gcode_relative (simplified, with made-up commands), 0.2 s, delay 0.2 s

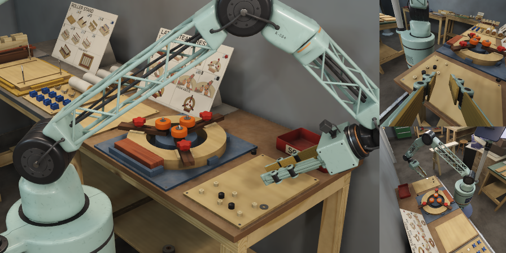R -373 -468 89, 75 37 -55, 45 -89 1, 39. Camera -1154 538 827, 67 -60 -43, -67 -74 -1

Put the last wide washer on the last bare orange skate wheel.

G91 G1 X-16.7 Y2.7 Z-2.5 A-0.1 B-0.1 C0.4 S39.2
